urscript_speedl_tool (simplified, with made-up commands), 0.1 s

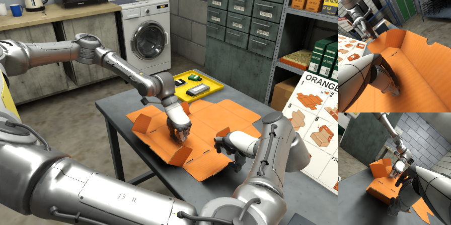R 157 590 625, -23 92 32, -54 -39 74, 22, tips 16 26 120, 17 81 123, 7 47 80, -11 43 71. L 15 666 806, 0 100 0, -61 0 80, 0, tips 18 -41 118, 21 -51 119, 8 -48 68, -12 -46 60. Base. Camera 667, -1 55 84, 100 3 0

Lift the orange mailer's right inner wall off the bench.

right: speedl(in_tool([-0.004, 0.039, -0.018, 0.22, -0.03, -0.01]), a=5)
right: rq_move(221)
right: set_thumb([0.000, 0.000, 0.000])
right: set_index([0.000, 0.000, 0.000])
right: set_middle([0.000, 0.000, 0.000])
right: set_ring([0.000, 0.000, 0.000])
left: speedl(in_tool([-0.001, 0.003, 0.000, 0.00, 0.00, 0.00]), a=5)
left: rq_move(255)
left: set_thumb([0.000, 0.000, 0.000])
left: set_index([0.000, 0.000, 0.000])
left: set_middle([0.000, 0.000, 0.000])
left: set_ring([0.000, 0.000, 0.000])
set_base([0.000, 0.000, 0.00])
